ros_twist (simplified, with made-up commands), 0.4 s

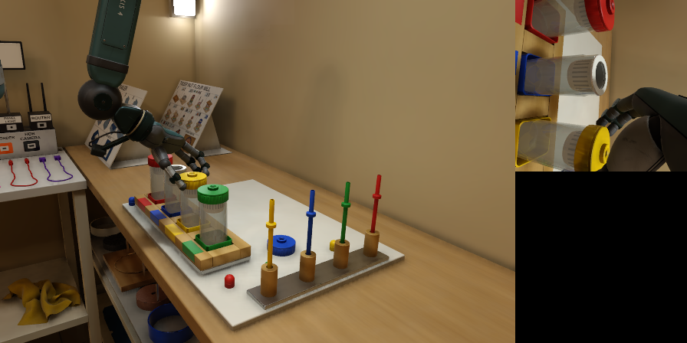R 463 -55 151, 36 -52 -77, 82 57 0, 65, tips 15 6 124, 22 87 125, 3 87 125. Base. Camera 137 -797 418, 53 80 -30, 84 -55 2

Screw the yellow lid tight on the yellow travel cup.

twist: {linear: {x: 0.000, y: 0.000, z: 0.000}, angular: {x: 0.01, y: 0.01, z: -0.01}}
gripper: {position: 0.052}
thumb: {thumb_x: 0.000, thumb_y: 0.017, thumb_z: 0.000}
index: {index_x: 0.000, index_y: -0.021, index_z: 0.000}
middle: {middle_x: 0.002, middle_y: -0.016, middle_z: 0.000}
cmd_vel: {linear: {x: 0.000, y: 0.000}, angular: {z: 0.000}}
